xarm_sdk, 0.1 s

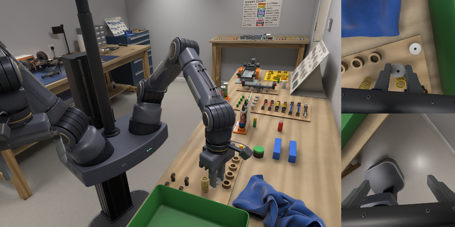R 310 -380 254, 0 1 -100, -39 -92 -1, 110. L 564 12 74, 0 0 -100, -8 -100 0, 27. Base. Camera 854 -449 589, -64 62 -45, 72 69 -7
right.set_servo_cartesian([310.0, -379.6, 254.3, -179.5, 0.1, -22.7])
right.set_gripper_position(850)
left.set_servo_cartesian([563.6, 12.2, 74.3, 180.0, 0.0, -4.4])
left.set_gripper_position(206)
base.move(0.0, 0.0, 0.0)

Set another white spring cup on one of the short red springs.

right.set_servo_cartesian([310.2, -379.6, 254.2, -179.5, 0.1, -22.7])
left.set_servo_cartesian([553.4, 28.2, 119.6, 180.1, 0.1, -3.9])
left.set_gripper_position(165)
base.move(-0.1, 0.1, 0.0)
